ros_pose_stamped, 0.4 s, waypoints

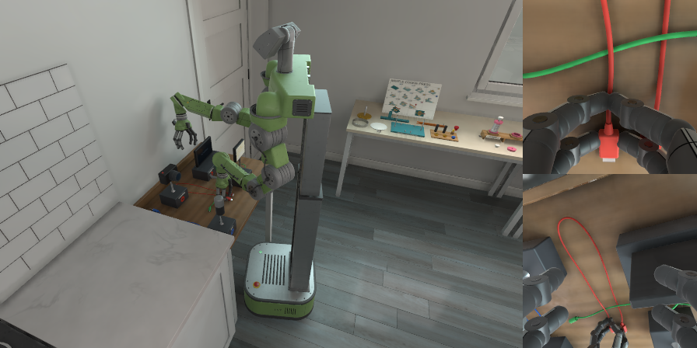R 584 -239 226, -9 23 -97, -51 -84 -15, 73, tips 18 -45 147, 18 45 146, -18 45 146, -18 -45 147. L 337 -46 15, 0 0 -100, -28 -96 0, 0, tips 18 4 147, 18 -6 147, -18 -15 146, -18 14 146. Base. Camera 12 1192 1111, 8 -80 -60, -100 -9 0
right_pose: {position: {x: 0.5842, y: -0.2395, z: 0.2256}, orientation: {x: -0.957, y: 0.261, z: 0.076, w: 0.099}}
right_gripper: {position: 0.0733}
right_thumb: {thumb_x: 0.0184, thumb_y: -0.0448, thumb_z: 0.1467}
right_index: {index_x: 0.0184, index_y: 0.0445, index_z: 0.1465}
right_middle: {middle_x: -0.0184, middle_y: 0.0445, middle_z: 0.1465}
right_ring: {ring_x: -0.0184, ring_y: -0.0454, ring_z: 0.1467}
left_pose: {position: {x: 0.3372, y: -0.0465, z: 0.0154}, orientation: {x: 0.990, y: -0.141, z: 0.003, w: 0.002}}
left_gripper: {position: 0.0000}
left_thumb: {thumb_x: 0.0180, thumb_y: 0.0037, thumb_z: 0.1474}
left_index: {index_x: 0.0184, index_y: -0.0064, index_z: 0.1474}
left_middle: {middle_x: -0.0184, middle_y: -0.0146, middle_z: 0.1461}
left_ring: {ring_x: -0.0184, ring_y: 0.0137, ring_z: 0.1460}
base: {forward: 0.0000, left: 0.0000, turn_left: 0.000}

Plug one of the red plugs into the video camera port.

right_pose: {position: {x: 0.5842, y: -0.2391, z: 0.2256}, orientation: {x: -0.957, y: 0.261, z: 0.076, w: 0.099}}
right_gripper: {position: 0.0734}
right_thumb: {thumb_x: 0.0184, thumb_y: -0.0441, thumb_z: 0.1467}
right_index: {index_x: 0.0184, index_y: 0.0449, index_z: 0.1466}
right_middle: {middle_x: -0.0184, middle_y: 0.0449, middle_z: 0.1466}
right_ring: {ring_x: -0.0184, ring_y: -0.0450, ring_z: 0.1467}
left_pose: {position: {x: 0.3371, y: -0.0445, z: 0.0154}, orientation: {x: 0.990, y: -0.141, z: -0.001, w: 0.002}}
left_thumb: {thumb_x: 0.0180, thumb_y: -0.0229, thumb_z: 0.1307}
left_index: {index_x: 0.0184, index_y: 0.0304, index_z: 0.1226}
left_middle: {middle_x: -0.0184, middle_y: 0.0187, middle_z: 0.1273}
left_ring: {ring_x: -0.0184, ring_y: -0.0197, ring_z: 0.1273}
base: {forward: 0.0000, left: -0.0001, turn_left: 0.000}
